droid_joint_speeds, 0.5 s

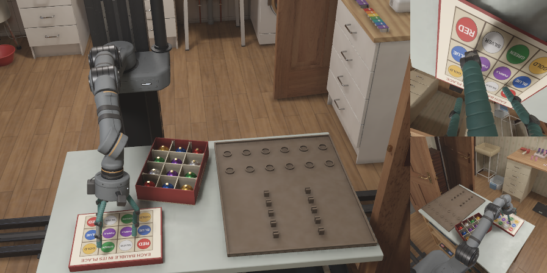R joints 9 -17 68 49 -29 54 116, 805 3 52, 31 -14 -94, -86 38 -34, 120. Torso joints 773. Base. Camera 1798 271 1164, -79 3 -61, 7 100 -4

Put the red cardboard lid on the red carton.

[0.02, -0.01, 0.05, 0.02, 0.04, -0.09, 0.00, 0.06, 0.000, 0.000, 0.000, 0.000]
